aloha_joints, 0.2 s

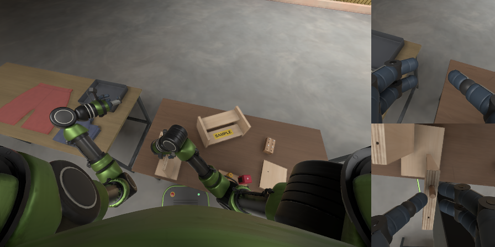R joints -51 0 128 20 -97 150, 298 96 348, 3 -7 -100, -3 -100 6, 12, tips 0 -15 146, 12 14 147, -12 14 146. L joints 39 6 126 68 -100 62, 549 372 483, 86 0 -51, 0 -100 0, 36, tips 0 27 145, 12 -26 147, -12 -26 147. Torso joints 824. Base. Head 0 60. Camera 99 2 1013, 50 0 -87, 0 -100 0
[0.676, 0.097, 2.208, 1.194, -1.753, 1.090, 0.28, 0.000, 0.027, 0.145, 0.012, -0.026, 0.147, -0.012, -0.026, 0.147, -0.897, 0.007, 2.238, 0.342, -1.689, 2.626, 0.10, 0.000, -0.015, 0.146, 0.012, 0.014, 0.147, -0.012, 0.014, 0.146, 0.824, 0.000, 0.000, 0.000, 0.000, 1.050]

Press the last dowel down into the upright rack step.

[0.676, 0.097, 2.207, 1.193, -1.753, 1.090, 0.28, 0.000, 0.027, 0.145, 0.012, -0.026, 0.147, -0.012, -0.026, 0.146, -0.896, 0.020, 2.251, 0.343, -1.714, 2.634, 0.10, 0.000, -0.015, 0.146, 0.012, 0.015, 0.146, -0.012, 0.014, 0.147, 0.824, 0.000, 0.000, 0.001, -0.002, 1.051]
